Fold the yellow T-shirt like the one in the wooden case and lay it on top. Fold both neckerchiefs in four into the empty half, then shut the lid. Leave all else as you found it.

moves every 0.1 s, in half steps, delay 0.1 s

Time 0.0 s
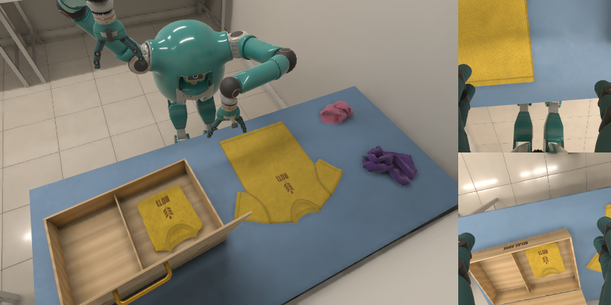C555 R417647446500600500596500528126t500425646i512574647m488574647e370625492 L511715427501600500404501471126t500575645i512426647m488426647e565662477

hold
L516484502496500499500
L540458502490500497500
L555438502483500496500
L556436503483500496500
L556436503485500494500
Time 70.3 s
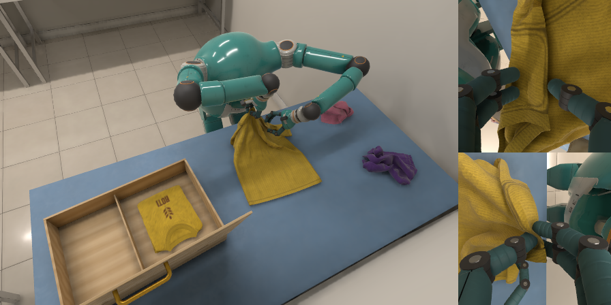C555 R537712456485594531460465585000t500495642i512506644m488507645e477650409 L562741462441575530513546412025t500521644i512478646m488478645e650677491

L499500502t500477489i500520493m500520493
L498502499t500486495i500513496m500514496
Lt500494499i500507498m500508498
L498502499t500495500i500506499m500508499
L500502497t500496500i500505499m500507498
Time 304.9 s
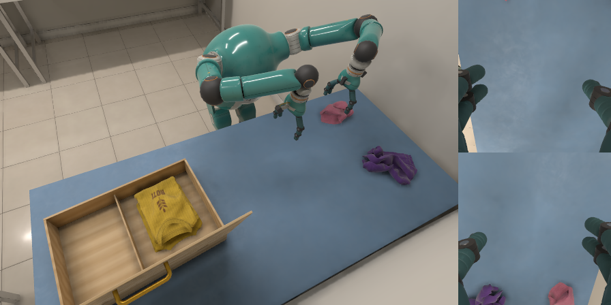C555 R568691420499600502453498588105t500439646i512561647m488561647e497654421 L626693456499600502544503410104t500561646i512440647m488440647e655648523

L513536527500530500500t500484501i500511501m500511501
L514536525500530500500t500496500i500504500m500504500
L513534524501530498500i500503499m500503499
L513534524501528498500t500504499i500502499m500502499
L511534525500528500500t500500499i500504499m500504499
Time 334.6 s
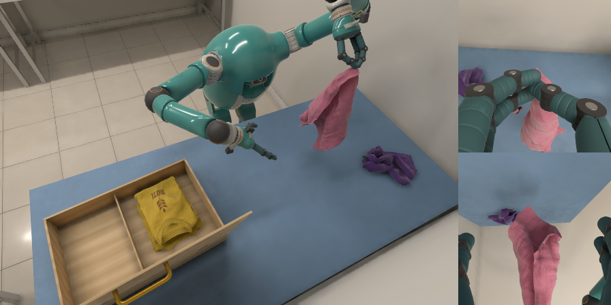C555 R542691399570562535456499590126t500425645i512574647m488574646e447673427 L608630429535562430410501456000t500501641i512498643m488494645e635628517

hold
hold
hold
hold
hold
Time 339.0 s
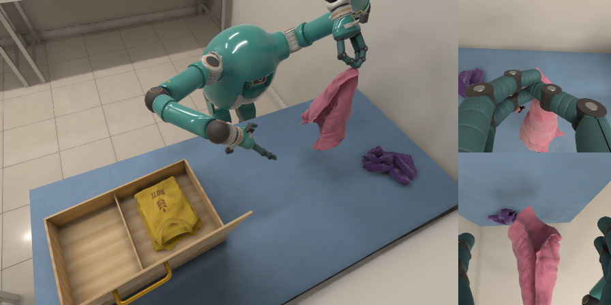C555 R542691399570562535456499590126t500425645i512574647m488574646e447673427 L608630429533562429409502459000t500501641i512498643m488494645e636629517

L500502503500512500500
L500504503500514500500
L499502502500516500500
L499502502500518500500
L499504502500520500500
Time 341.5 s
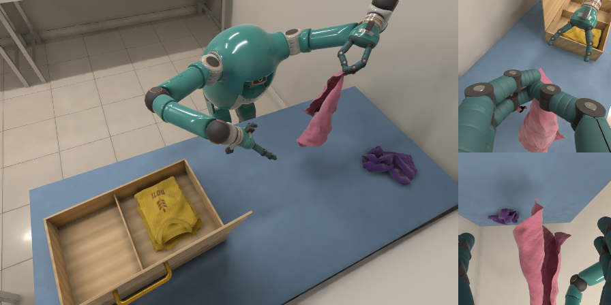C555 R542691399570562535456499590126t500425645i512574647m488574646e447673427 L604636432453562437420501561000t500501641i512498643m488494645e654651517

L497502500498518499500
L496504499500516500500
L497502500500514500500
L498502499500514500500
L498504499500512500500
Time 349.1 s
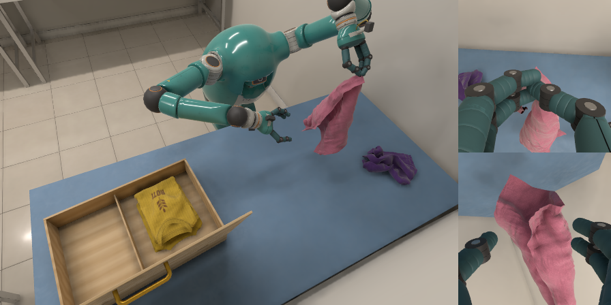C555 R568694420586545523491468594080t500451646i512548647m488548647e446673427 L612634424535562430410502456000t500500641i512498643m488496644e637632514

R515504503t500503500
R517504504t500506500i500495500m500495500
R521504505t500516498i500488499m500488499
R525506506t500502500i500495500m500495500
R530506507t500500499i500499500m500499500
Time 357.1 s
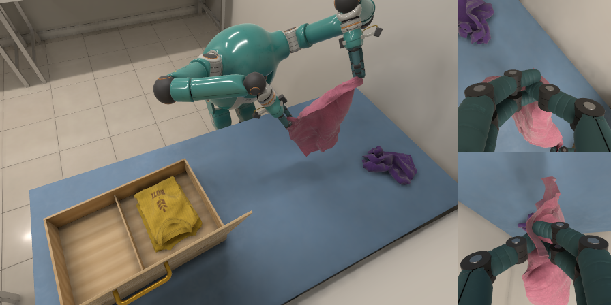C555 R566683417565576499489511599000t500497641i512506644m488505644e457658426 L619644435535577447464459416000t500499640i512498643m488498644e641634515

R483472493485498511500 L501518508497480518500
R483474493485498511500 L500518510497480518500
R483474496485498511500 L500516510497480518500t500483489i500515492m500516491
R482474494485498511500 L500516507497482518500
R483474493485498511500 L500516507497482518500
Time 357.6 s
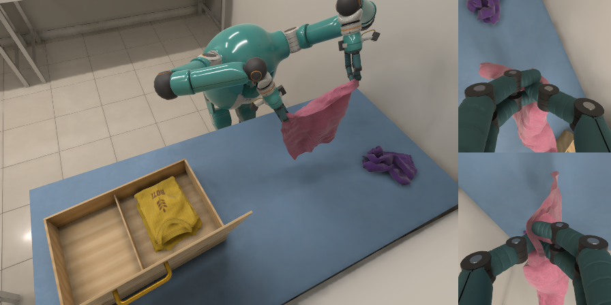C555 R561676415557582488485524596000t500497641i512505644m488504644e458655427 L619649437532581451487452413000t500498640i512498643m488498644e643636516

R485474494486498510500 L500518507498482516500i500516492
R488474496487498511500 L498518506498482516500
R490474497487498511500 L495516507498482516500
R492476497486498510500e510482507 L494514505497484515500
R492478497487498508500e509482509 L495516504498486513500e503502507
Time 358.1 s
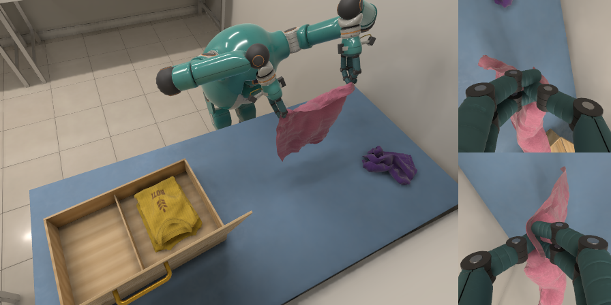C555 R558669414549584479481535592000t500497641i512505644m488504644e461650428 L618653439527584454510450414000t500497640i512499643m488498644e645638516

R492478497490498507500 L495516504498486513500
R492478497490498507500 L494512505498486513500
R494482498490498507500 L495514504499488512500
R494484498490500507500 L498512503499488512500
R494484498491500506500 L498510503497490510500
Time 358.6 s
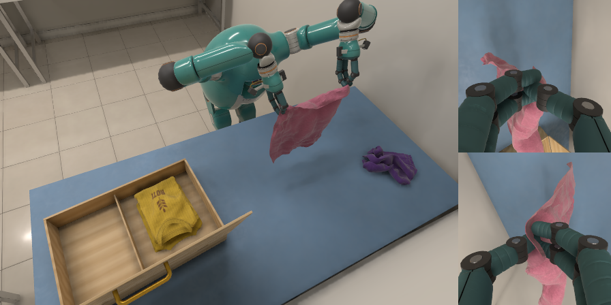C555 R555664413544585471477542588000t500497641i512505644m488504644e463647429 L617657440523587456526451417000t500497640i512499643m488498644e646639518

R496486499494498505500 L498508503499490509500
R496488499494498505500 L496508502500492507500
R497488498495500504500 L496508502500492507500t500484489m500515491
R497490498495500504500 L499508502499494504500
R498492499 L499506502499496504500
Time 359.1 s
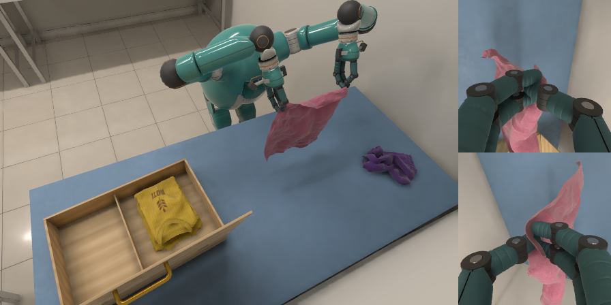C555 R554660412540585466474546585000t500497641i512505644m488504644e465645430 L616659441521588457535452420000t500498640i512499643m488501643e647640518

R500496500497500500500
R500500500
Ri500483492
hold
hold
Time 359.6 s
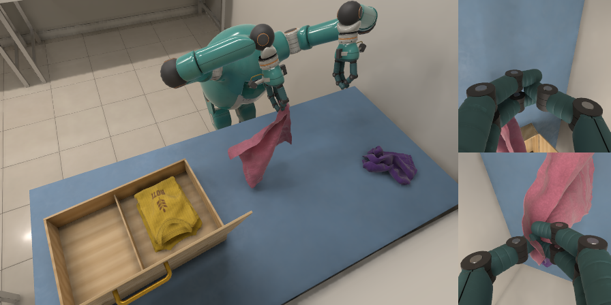C555 R554660412540585465474547585000t500497641i512505644m488504644e465645430 L616660441520588457537452420000t500497640i512499643m488502642e647640518

hold
Rt500519488i500483491
Lt500486491i500513493m500511494
Lt500492495i500508496m500506497
Lt500498499i500504499m500501500
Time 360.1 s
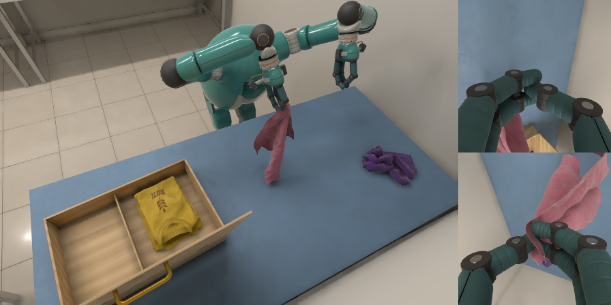C555 R554660412540585465474547585000t500497641i512504644m488504644e465645430 L616660441520588457537452420000t500498640i512499643m488501643e647640518

Lt500503501i500499501m500496502
Lt500508503i500495502m500493503
Li500496502
Lt500507503i500496502
Lt500507503m500494503
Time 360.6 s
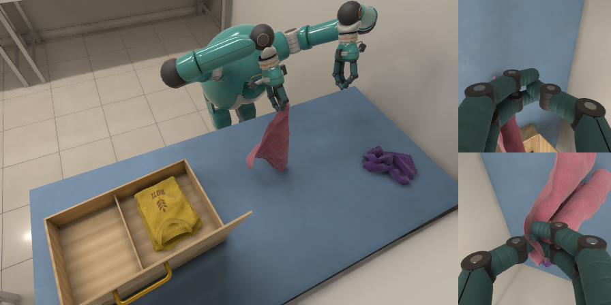C555 R554660412540585465474547585000t500497641i512504644m488504644e465645430 L616660441520588457537452420000t500500641i512496645m488499644e647640518

hold
Lt500508502m500493502
Li500497501
Lm500493502
hold
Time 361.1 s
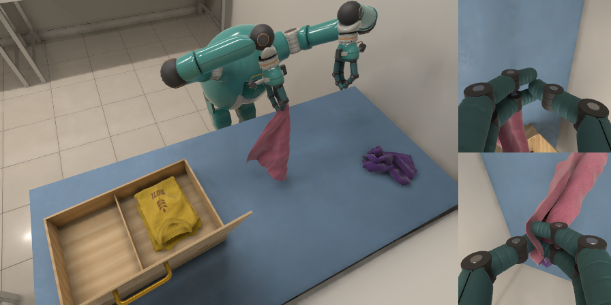C555 R554660412540585465474547585000t500497641i512504644m488504644e465645430 L616660441520588457537452420000t500506642i512493646m488494646e647640518

Lt500495498i500505497m500504498
L500502500t500507502i500500501m500500501
R500498500 L500504500500500503500t500504503i500501501m500501501
R500496500 L501506498501500506500t500507503i500493501m500493501
R500494500497500500500 L501508498500502507500
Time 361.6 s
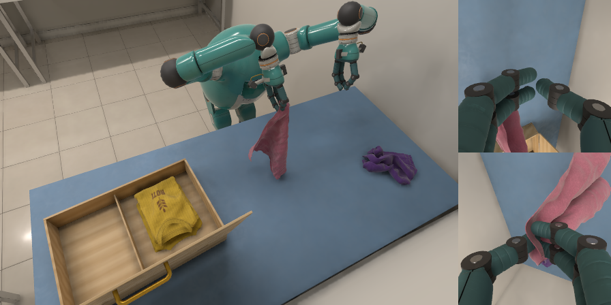C555 R554660412540585465474547585000t500497641i512504644m488504644e465645430 L616661441518588457538453420001t500511644i512493647m488493647e648641518

R500492500 L500512500499502509500t500504501i500493500m500493500
R500492500498500499500 L500514500499502512500m500496500
R500492500497502498500 L501516498501504513500t500504500i500495500m500495500
R500490497 L500516497501504516500t500503500
R500488497497500498500 L500518497500504517500t500505500i500495500m500495500
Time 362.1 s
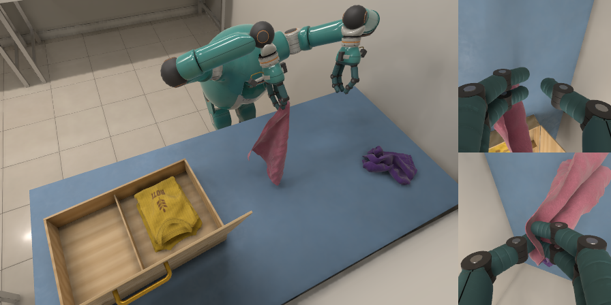C555 R554657412540584463475549584000t500497641i512504644m488504644e465644430 L615665440507590457540458419014t500516645i512485647m488485647e652645520

R500488500497500498500 L502520497500504517500i500496500
R500488500496502499500 L501522498500504517500t500506500i500493500m500494500
R501488498496502499500 L501522498500504520500i500495500
R501488498497500498500 L502524497500504520500t500506500i500493500m500493500
R500486497495500497500 L501526496500504520500t500505500
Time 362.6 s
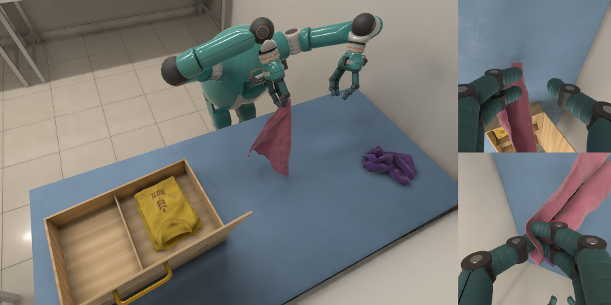C555 R554654412542582460477552582000t500497641i512504644m488504644e465644431 L615671440490590457544465417029t500524645i512477647m488477647e657651522

R500484497494502498500 L501526496499506522500t500507500i500494500m500493500
R500484500494502498500 L501528498501506523500t500506500i500494500m500494500
R500486500 L501528498501506523500t500506500i500494500m500494500
R500486497497502498500 L501528496501506523500t500506500i500493500m500493500
R500484497494502498500 L501530496501506523500t500506500i500494500m500494500
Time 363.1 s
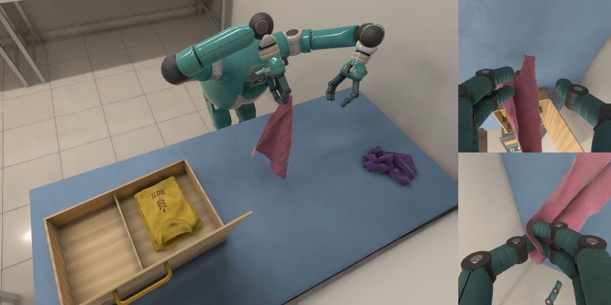C555 R554650411543579456479556580000t500497641i512505644m488504644e465642431 L615678439469586459546475415047t500533645i512469647m488468647e662659525

R501484498494502498500 L501528496501504523500t500507500i500492500m500493500
R500486500494502498500 L502528497501504523500t500506500m500494500
R498486499495500497500 L502528497501506523500t500507500i500492500m500493500
R500486497497500498500 L500526497499506522500t500506500m500494500
R500486497497502498500 L500526497499504522500t500507500i500493500m500493500
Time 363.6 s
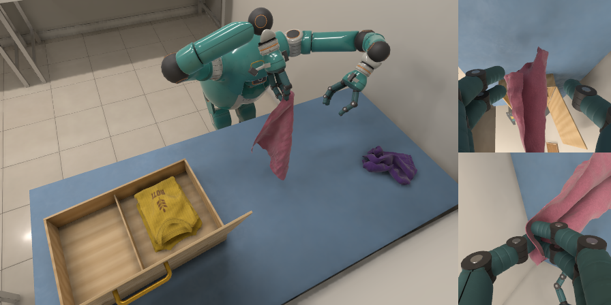C555 R554646410544576452481560577000t500497641i512505644m488504644e466641432 L614685438450577461546486412066t500542645i512458647m488459647e665668527

R500486500494502498500 L502526497500504520500t500506500i500494500m500494500e509522509
R500488500 L502524497500504517500t500507500i500493500m500493500
R500488500497500498500 L500522497500504517500t500506500i500494500m500494500
R500490497497502498500 L500522497500504517500t500506500i500494500m500494500
R500490497496502499500 L500520497500504514500t500506500i500494500m500494500
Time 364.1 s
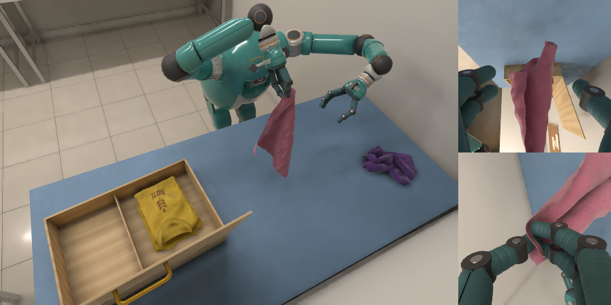C555 R554642410545573448483564575000t500498641i512505644m488504644e466640432 L614692437436567463545494411085t500552645i512449647m488450647e667674529

R501492498 L500518497501504513500
R500492500498500499500 L500516497501502513500t500504500i500496499m500496499
R500492500497500498500 L501514498500502510500
R500494500 L500510500500502510500t500503500i500497500m500497500
R500496500 L500508500500502507500
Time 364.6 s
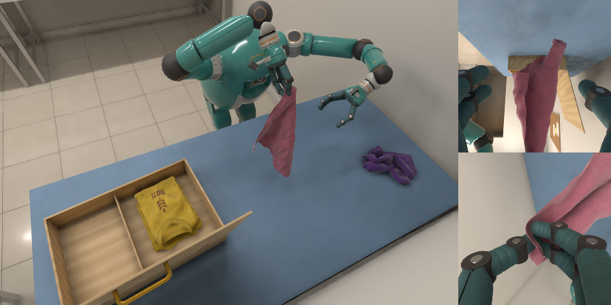C555 R554640410545571446484566574000t500498641i512505644m488504644e466640433 L614696437428560465543499410096t500557645i512444646m488444647e668679529

L501506498499502504500
R500498500
hold
hold
hold
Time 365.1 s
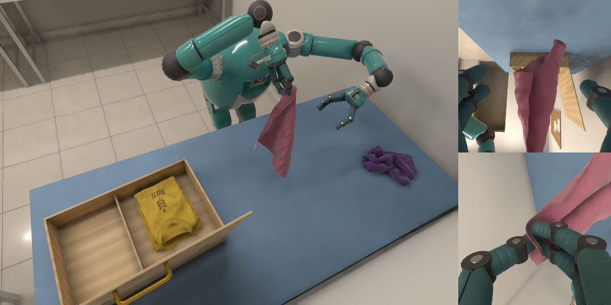C555 R554640410545571446484566574000t500498641i512505644m488504644e466640433 L614696437426558466542500409099t500559645i512442647m488443647e668680528

hold
hold
hold
hold
hold
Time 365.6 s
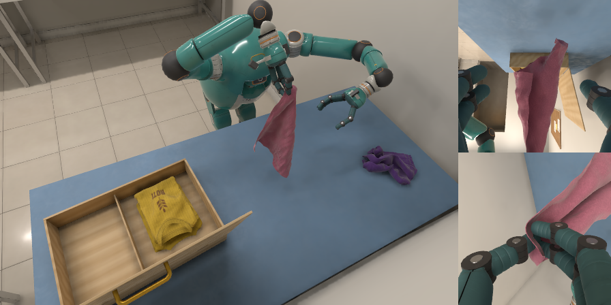C555 R554640410545571446484566574000t500498641i512505644m488504644e466640433 L614696437426558466542500409099t500559645i512442647m488443647e668680528

hold
hold
hold
hold
hold
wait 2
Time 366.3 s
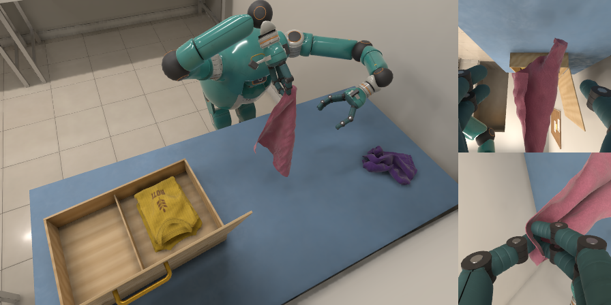C555 R554640410545571446484566574000t500498641i512505644m488504644e466640433 L614696437426558466542500409099t500559645i512442647m488443647e668680528

hold
hold
hold
hold
hold
